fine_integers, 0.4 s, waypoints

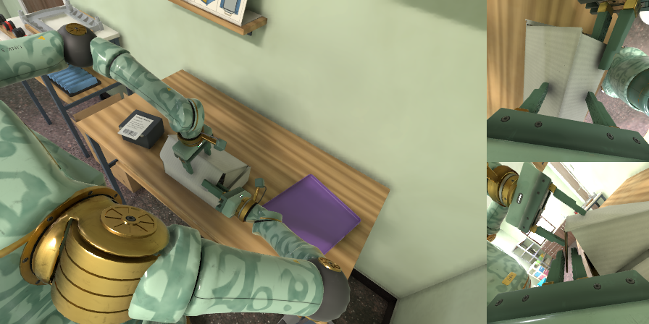R 399 -142 136, 12 99 -1, 82 -10 -57, 14. L 439 -79 158, 19 -1 -98, -98 11 -19, 72. Base. Camera 31 -388 779, 59 24 -77, 49 -87 11
39944,-14238,13640,-14981,-6742,-8443,1402,43949,-7940,15841,-20031,22405,-2029,7211,0,0,0

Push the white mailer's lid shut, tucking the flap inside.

39919,-18848,13560,-15139,-6570,-8354,1402,44023,-7930,15785,-20022,22392,-2036,7198,11,-9,3
